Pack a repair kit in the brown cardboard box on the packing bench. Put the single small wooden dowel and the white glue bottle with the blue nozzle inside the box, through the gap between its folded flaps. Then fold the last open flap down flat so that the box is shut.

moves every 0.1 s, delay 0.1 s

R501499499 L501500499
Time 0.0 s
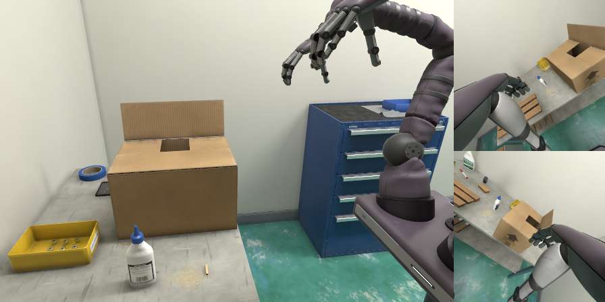C522 R569540502500600500401500486114t515476637i521609641m504609641r487610636l472611618e681515500 L564516411500600500599500514114t515524637i521391641m504391641r487390636l472389618e652505359

R501497499 L501497499
R501490499e500491500 L501490499e500491500
R500481500e500482500 L500480500e499482501
R500471500e499474500 L500472500e499474501
R500467500e498471500 L500467499e498471502
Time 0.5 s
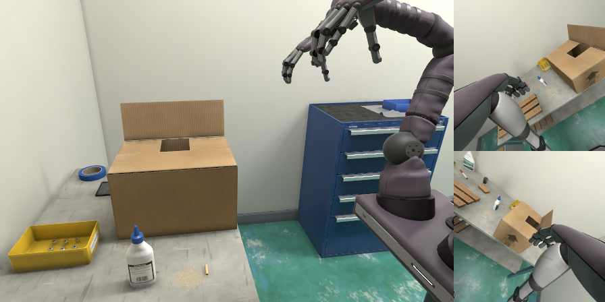C522 R569538502500600500401500486114t515476637i521609641m504609641r487610636l472611618e680513500 L565513411500600500599500514114t515524637i521391641m504391641r487390636l472389618e652503360

R501467499e499471500 L500467499e499471501
R501470499e500471500 L501470499e500471500
R501478499e502473500 L501478499e502472497
hold
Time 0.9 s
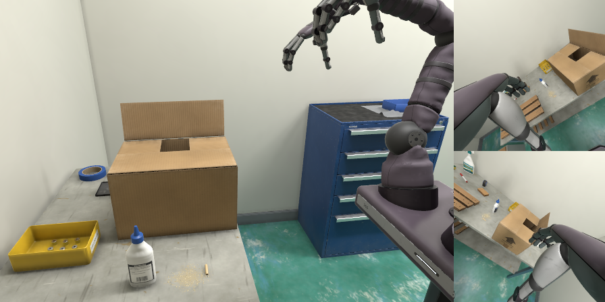C522 R569528502500600500401500486114t515476637i521609641m504609641r487610636l472611618e680504500 L564503411500600500599500514114t515524637i521391641m504391641r487390636l472389618e652494360

hold
hold
hold
hold
Rm500497500
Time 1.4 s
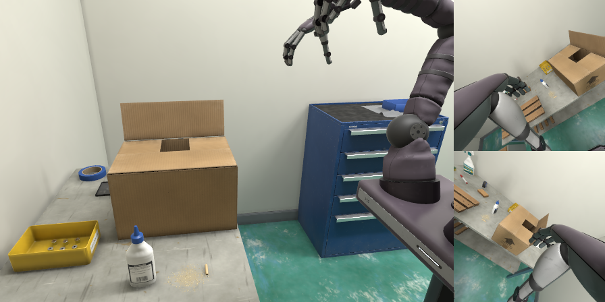C522 R569525502500600500401500486114t515476637i521609641m504609641r487610636l472611618e681500500 L564500411500600500599500514114t515524637i521391641m504391641r487390636l472389618e652490359

Ri498500500m500478496r500485501l500496502
Ri496500500m501440476r500454491l499466508
Ri495500500m502436455r503427459l501430491
Ri496500500m502453450r504440442l505426456
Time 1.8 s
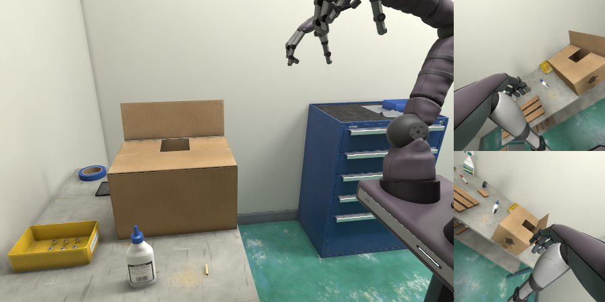C522 R569525502500600500401500486097t515476637i518609641m505565628r487577632l471590625e681500500 L565500411500600500599500514114t515524637i521391641m504391641r487390636l472389618e652490359

Rm502483468r504471451l506457440
Rr501494477l504491458
R500499499m500499492r500499492l501504483
Rt500502501i500497500r500501493l501502494
